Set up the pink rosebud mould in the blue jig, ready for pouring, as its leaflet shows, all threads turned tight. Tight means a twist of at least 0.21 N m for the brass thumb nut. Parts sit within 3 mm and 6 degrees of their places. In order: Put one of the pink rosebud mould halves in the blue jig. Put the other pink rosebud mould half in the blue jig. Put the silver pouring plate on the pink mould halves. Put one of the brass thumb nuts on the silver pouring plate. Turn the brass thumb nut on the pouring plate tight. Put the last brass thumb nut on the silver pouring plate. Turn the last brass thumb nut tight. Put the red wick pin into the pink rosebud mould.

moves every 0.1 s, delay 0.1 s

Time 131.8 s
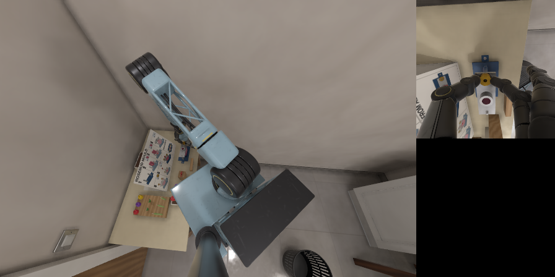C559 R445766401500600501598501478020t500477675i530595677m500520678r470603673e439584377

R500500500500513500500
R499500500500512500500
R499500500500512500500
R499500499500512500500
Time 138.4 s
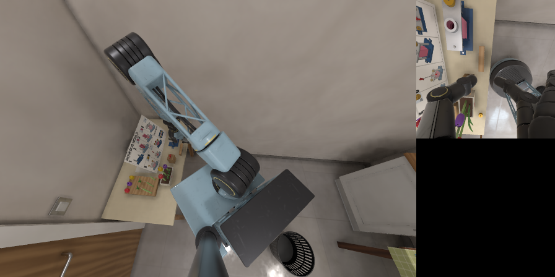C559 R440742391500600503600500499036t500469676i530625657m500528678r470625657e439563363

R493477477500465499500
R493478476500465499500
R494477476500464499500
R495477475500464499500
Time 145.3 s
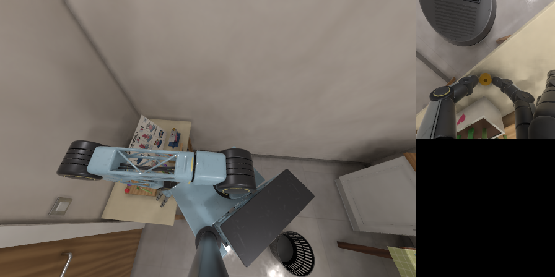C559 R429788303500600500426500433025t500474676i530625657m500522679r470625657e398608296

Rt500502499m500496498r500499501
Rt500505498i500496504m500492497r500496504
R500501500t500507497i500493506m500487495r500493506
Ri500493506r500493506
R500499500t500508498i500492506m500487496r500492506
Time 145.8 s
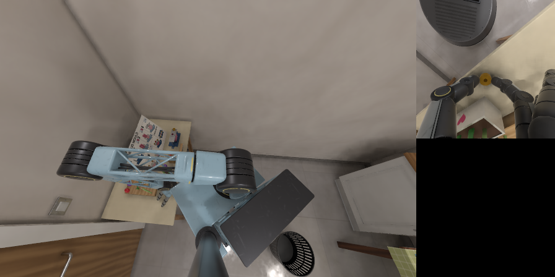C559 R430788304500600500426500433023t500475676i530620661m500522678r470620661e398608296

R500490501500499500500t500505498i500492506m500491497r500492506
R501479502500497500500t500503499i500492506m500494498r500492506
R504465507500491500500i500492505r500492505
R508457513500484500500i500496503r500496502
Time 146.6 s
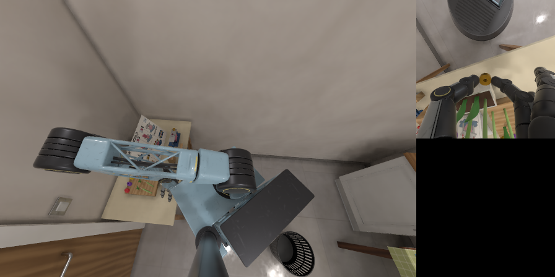C559 R435766313500600500460500408024t500475676i530606670m500522678r470607670e401589295

R516487530500464500500t500507498i500492504m500489497r500493504
R514490531500464500500t500508498m500488496r500494503
R511492533501464500500i500493503r500495503
R508493535501464500500r500496502
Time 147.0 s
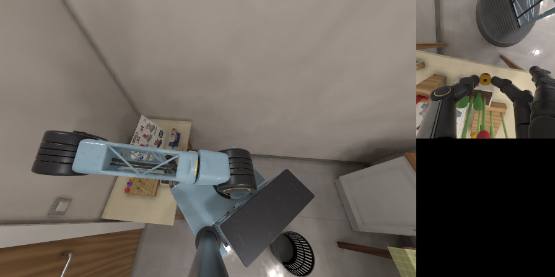C559 R441760326500600500513500401023t500475676i530599674m500521678r470598675e402587294

R504493538500465500500i500497502
R500494541500465500500
R496496544500464500500
R492496546501464500500e496517501
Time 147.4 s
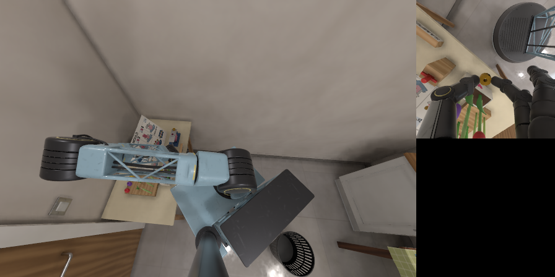C559 R443758342500600500561500421023t500475676i530596676m500521678r470596676e400592293

R488497548501465500500e496518504
R485498551500465500500e496519509
R481499554500465501500
R478500555500465501500
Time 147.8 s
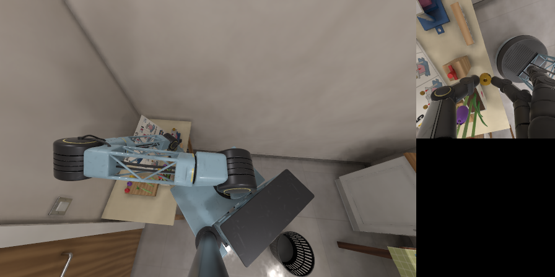C559 R437757363501600500593499463023t500475676i530595676m500521678r470596676e399599296

R476500554501466500500
R476500555501466500500
R477501553500468501500e500520523
R478502551500470501500
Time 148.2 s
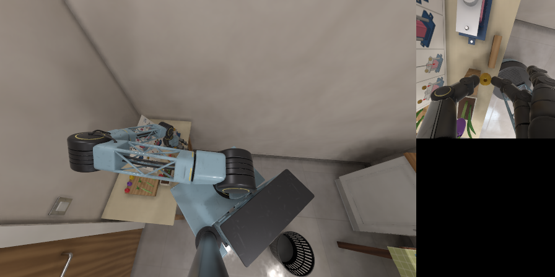C559 R428756386501600501599499513023t500475676i530595676m500521678r470596676e399607305

R480507546501473501500
R482510539501477501500
R488512527500485501500
R493512515500493501500
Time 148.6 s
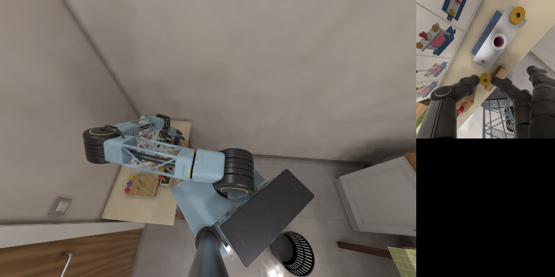C559 R420759404501600501588499548023t500475676i530595676m500521678r470596676e399616316

R496508506501498501500
hold
R500500500t500506498i500499500m500490497r500499500
Rt500504499i500500499m500494498r500500499
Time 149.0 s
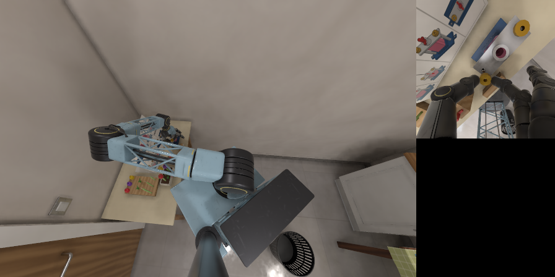C559 R418762407500600501586499552023t500475676i530595676m500521678r470596676e400619319

Rt500503499i500505497m500495499r500505498
Ri500509496r500508496
Ri500509496m500494498r500509496
Ri500507497r500506496
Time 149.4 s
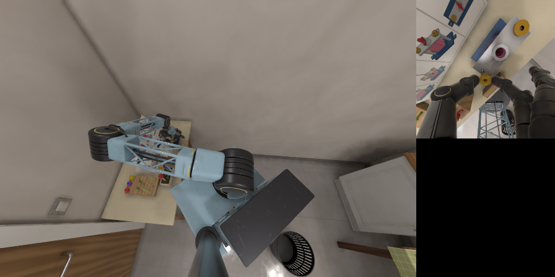C559 R419762407500600501586499551024t500475676i530601673m500522679r470600674e400619319

R500500500
Ri500503498r500503498
hold
R499500501
R497500502
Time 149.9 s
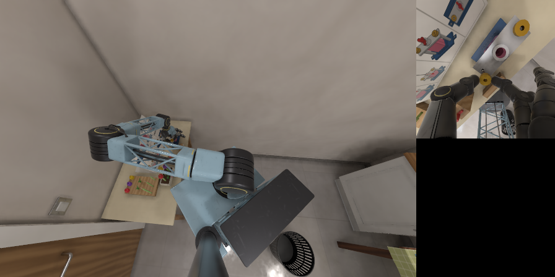C559 R418762407500600501586499551024t500475676i530606670m500522678r470607670e400619319

R496500503499500500500
R496500504
R496500504
R496501503
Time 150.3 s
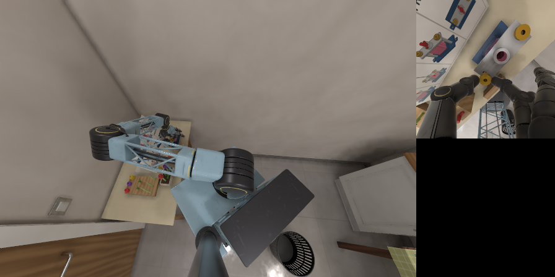C559 R417762408500600500586500551024t500475676i530607670m500522678r470607670e400620320

R497502501
R499503501
R500503500
R500504500
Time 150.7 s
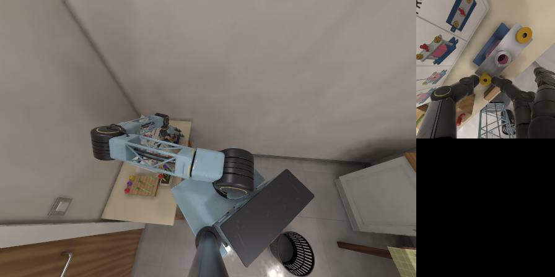C559 R416763409500600500586500551024t500475676i530607670m500522678r470607670e400621321

R500504500
R500504500
hold
R500500500t500504499m500493498
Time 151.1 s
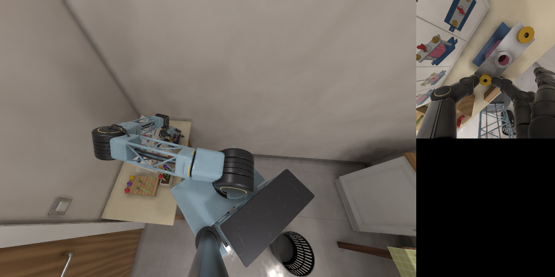C559 R416765409500600500586500551024t500475676i530607670m500522678r470607670e400622321

Rt500505499i500498501m500492498r500498502
R500500500i500496502r500496502
Rr500495503
Ri500497502
hold
R500500500t500503499m500494498
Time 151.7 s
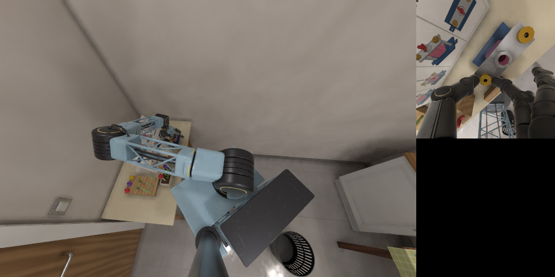C559 R416765409500600500586500551024t500475676i530603672m500522678r470602673e400622321

R500500500500503500500i500501499r500502499
R500500500499508500500i500503498r500504498
R500500499499513500500i500504498
R500500499500518500500
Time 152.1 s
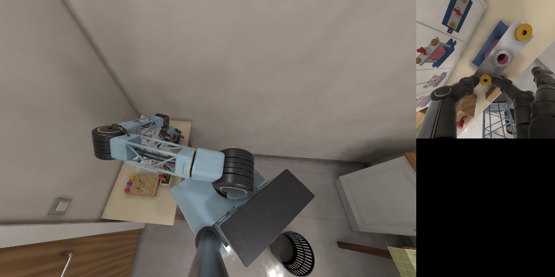C559 R416765409500600500589500545024t500475676i530604671m500522678r470604672e401621322

R500500499500527500500t500504499r500502499
R499500500500536500500i500499501m500492498r500499500
R499500501500541500500t500505498i500497502m500491497r500497501
R499500501501542500500t500506498i500495502m500490497r500495503e499503498
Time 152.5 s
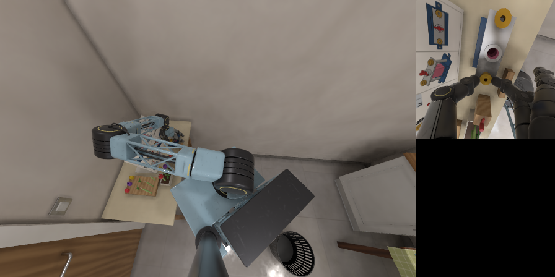C559 R415765408500600499600500503023t500476676i530606671m500522678r470605671e401621322

R499500500501542499500i500496502m500489497r500493504
R499500500500542499500t500507498i500495502m500488496r500493503
R500500500500542500500i500494503r500495502
R500500500500542500500i500494503r500497501
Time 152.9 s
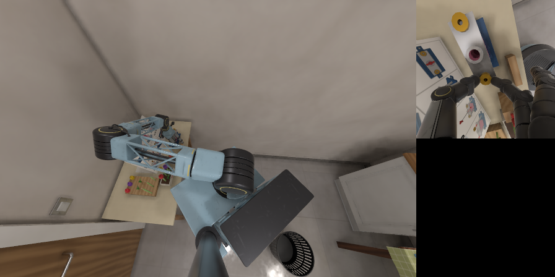C559 R415766409500600500583500444022t500476676i530601673m500521678r470597675e401622322

R499500500500542500500i500495502r500498501e500502500
R499500500500541500500
R499500500500541500500
R499500500500542499500
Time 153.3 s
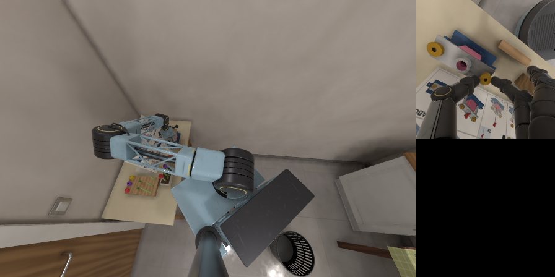C559 R415765409499600500536500407021t500476676i530595676m500520678r470595676e401621322

R500500501500542499500
R500500500500542500500e500501500
R500500500500542500500
R500500500500542500500
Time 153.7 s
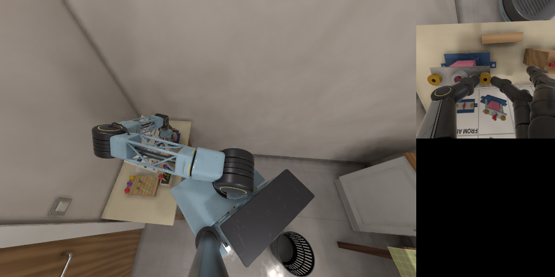C559 R415765409500600500475500403021t500476676i530594676m500520678r470595676e401620322

R500500500500542500500
R500500500500542500500e500501500
R500500500500542499500
R500500500500542499500
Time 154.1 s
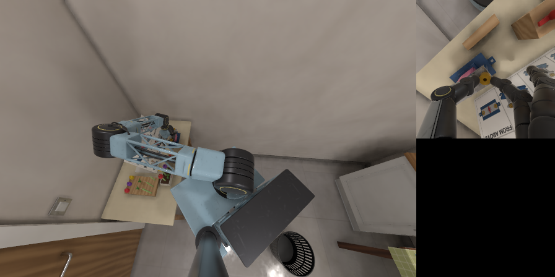C559 R415764409500600500424500435021t500475676i530594676m500520678r470595676e401619323

R500500500500542500500
R500500500500541500500e500500500
R500500500500541500500
R500500499500542500500
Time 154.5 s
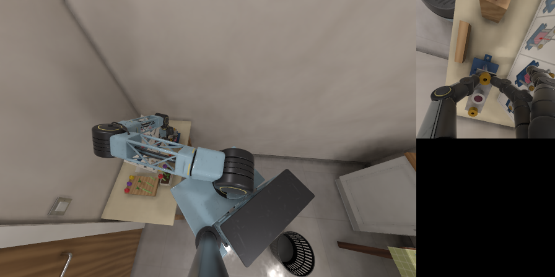C559 R415764410500600500400500491021t500475676i530594676m500519678r470595676e401620323

R500500499500542500500t500508497m500491497e500500500
R500500499500542500500
R500500499500542500500
R500499499500541500500e500502501
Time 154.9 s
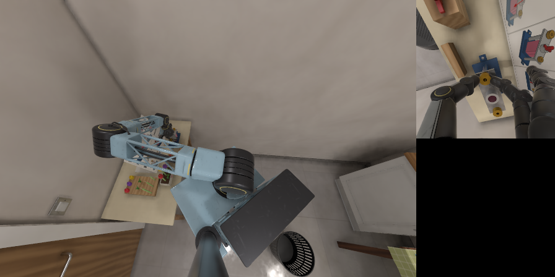C559 R415764410500600500413500550021t500475676i530594676m500520678r470595676e401620323

R500499499500534500500
R499500499500525500500
R499500500500514501500
hold
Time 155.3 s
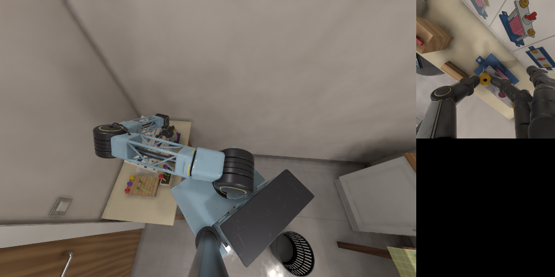C559 R416766410500600500444500583021t500476675i530594676m500520678r470595676e401621323

hold
R499497499t500506498m500492497
R499495499500498500500t500502499m500497499
Rt500499500m500500499
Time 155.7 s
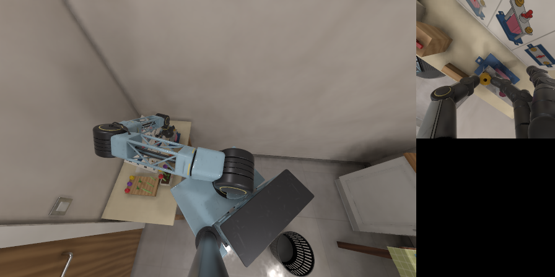C559 R416765409500600500446500584021t500476675i530594676m500520678r470595676e401621323

R500497499500497500500m500501500
R501499500500496500500t500498500
R500500500500494500500t500498500m500501500
R500500500500488500500t500496500m500503500
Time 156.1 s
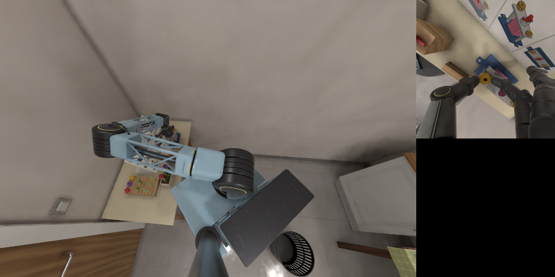C559 R416764409500600500442500581024t500475675i530594676m500522678r470595676e401620323

R500500500500482500500t500497500
R500500501500472500500t500499500i500502499m500503500r500502499
R500500501500464500500t500499500i500514493m500503500r500515492e500502500
R500500500500460500500i500520489r500517491
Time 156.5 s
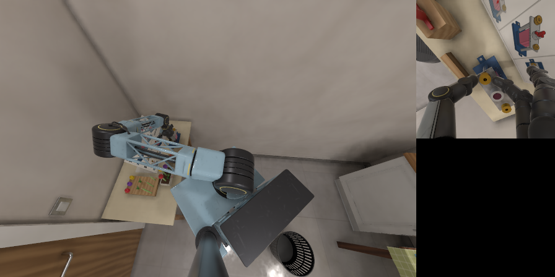C559 R415764409500600500419500558029t500472675i530595676m500525678r470596676e401619323

R500500499500459500500i500517490r500516490e499503497
R500499500500458500500i500515489r500515489
R500500500500459500500i500512491r500513490
R499501500500459501500i500509493r500510492
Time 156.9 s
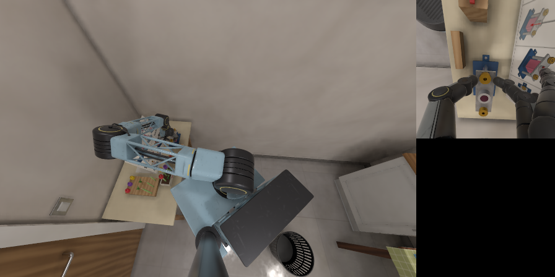C559 R415765409500600500400500501032t500472675i530617663m500526678r470616663e401621322

R499499500500459501500i500505496
R500499500500459500500i500502498r500503498
R500500500500459500500e500503498
R500500500500459500500
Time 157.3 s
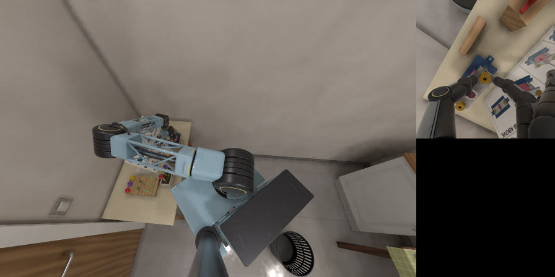C559 R415765409500600500417500444032t500472675i530624658m500526678r470625657e401620323

R500500499500459500500
R500498500500459500500
R501501499499459500500e500503501
R500500500499459500500
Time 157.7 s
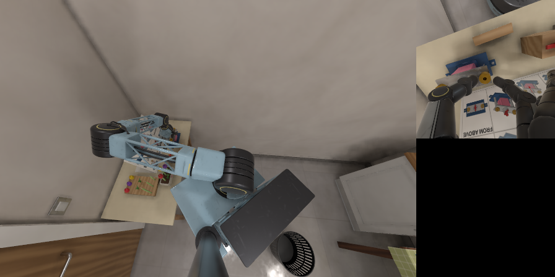C559 R415763409500600500464500407032t500472675i530624657m500526678r470625657e401618322

R500500499500459500500
R501500499500460501500
R501500499500460501500e500500500
R501500500500459501500
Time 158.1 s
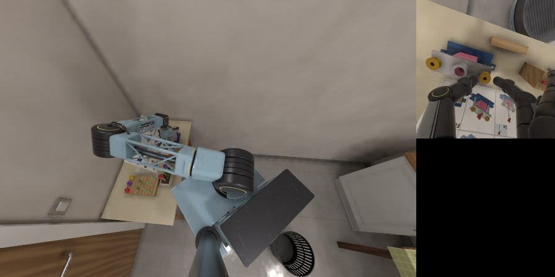C559 R415764409500600500523500403032t500472675i530624657m500526678r470625657e401619323

R500500500500459500500
R500499500500459500500e500500499
R501500500500459500500
R501500500500459501500e499501499
